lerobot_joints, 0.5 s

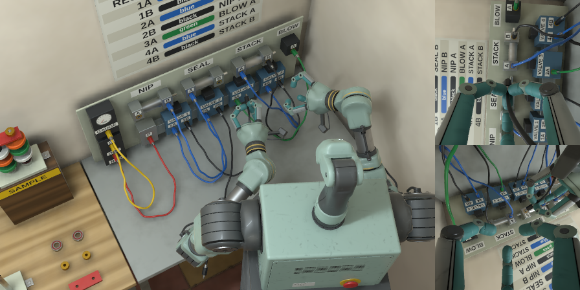R joints 28 4 -14 114 69 -104 -17, 563 -19 284, 56 62 -55, -9 71 70, 42, tips 0 -29 133, 25 15 132, -25 14 133. L joints 11 14 -42 108 107 60 -95, 569 112 234, 100 6 -1, 3 -55 -84, 5, tips 0 10 133, 9 -5 133, -9 -5 133. Torso joints 509. Base. Camera -473 249 1761, 51 -2 -86, -5 -100 -1
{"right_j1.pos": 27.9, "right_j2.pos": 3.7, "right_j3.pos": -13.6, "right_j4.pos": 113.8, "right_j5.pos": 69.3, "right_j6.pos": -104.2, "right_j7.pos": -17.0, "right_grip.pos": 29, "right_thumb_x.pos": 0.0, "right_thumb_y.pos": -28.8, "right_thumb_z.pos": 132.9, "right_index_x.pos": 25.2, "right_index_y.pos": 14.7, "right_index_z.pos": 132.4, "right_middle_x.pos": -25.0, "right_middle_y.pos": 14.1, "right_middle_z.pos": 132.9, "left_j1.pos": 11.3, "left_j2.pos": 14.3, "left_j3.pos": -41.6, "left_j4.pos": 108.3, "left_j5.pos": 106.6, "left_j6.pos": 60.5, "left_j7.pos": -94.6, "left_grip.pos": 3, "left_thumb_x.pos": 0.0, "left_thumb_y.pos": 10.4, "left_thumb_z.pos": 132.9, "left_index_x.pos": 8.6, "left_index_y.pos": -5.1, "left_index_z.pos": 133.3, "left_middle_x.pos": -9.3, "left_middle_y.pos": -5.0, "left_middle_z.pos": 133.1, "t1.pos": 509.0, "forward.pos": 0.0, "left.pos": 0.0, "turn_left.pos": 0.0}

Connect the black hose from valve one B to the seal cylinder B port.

{"right_j1.pos": 17.9, "right_j2.pos": 0.3, "right_j3.pos": -8.9, "right_j4.pos": 126.4, "right_j5.pos": 57.6, "right_j6.pos": -108.0, "right_j7.pos": -2.6, "right_grip.pos": 29, "right_thumb_x.pos": 0.0, "right_thumb_y.pos": -28.5, "right_thumb_z.pos": 132.4, "right_index_x.pos": 25.3, "right_index_y.pos": 14.6, "right_index_z.pos": 132.4, "right_middle_x.pos": -24.9, "right_middle_y.pos": 13.9, "right_middle_z.pos": 132.9, "left_j1.pos": 16.0, "left_j2.pos": 3.8, "left_j3.pos": -34.1, "left_j4.pos": 91.1, "left_j5.pos": 89.8, "left_j6.pos": 69.8, "left_j7.pos": -93.0, "left_grip.pos": 0, "left_thumb_x.pos": 0.0, "left_thumb_y.pos": -1.7, "left_thumb_z.pos": 123.9, "left_index_x.pos": -8.4, "left_index_y.pos": 4.8, "left_index_z.pos": 118.3, "left_middle_x.pos": 7.7, "left_middle_y.pos": 3.9, "left_middle_z.pos": 119.1, "t1.pos": 509.4, "forward.pos": 0.2, "left.pos": 0.0, "turn_left.pos": 0.0}
